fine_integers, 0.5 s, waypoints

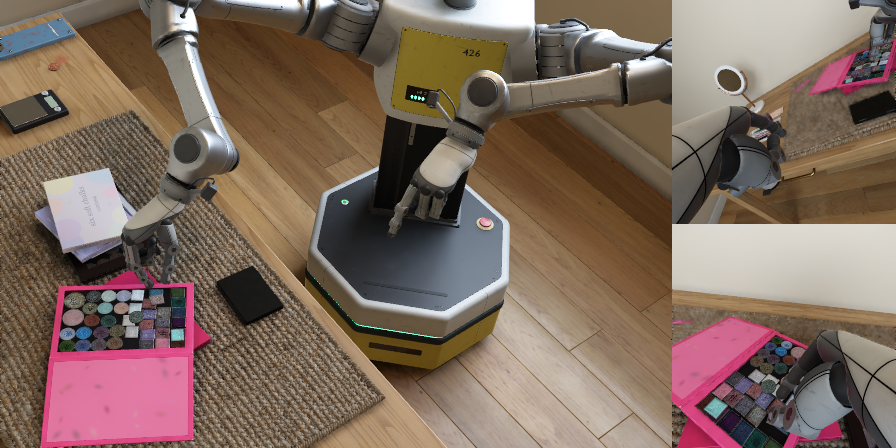R 733 -458 74, 38 22 -90, 46 -89 -2, 3, tips 16 37 134, 17 64 136, 7 47 80, -11 43 71. L 597 -29 183, 16 -8 -98, -89 41 -18, 0, tips 27 -85 102, 31 -118 131, 6 -44 71, -10 -41 63. Camera 1711 -99 1319, -68 -4 -73, -14 99 8
73296,-45825,7437,-28578,-6977,-6552,271,1624,3665,13434,1717,6377,13563,676,4736,8040,-1069,4330,7130,59655,-2915,18317,-16367,25602,-2308,0,2715,-8520,10234,3108,-11843,13096,553,-4389,7081,-1048,-4064,6304

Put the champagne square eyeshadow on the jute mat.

70955,-49455,3763,-29596,-4009,-6811,315,1594,3592,13455,1706,6428,13574,595,4710,8049,-1069,4327,7067,59656,-2918,18315,-16367,25601,-2306,0,2725,-8491,10256,3130,-11829,13158,568,-4375,6956,-1046,-4067,6296
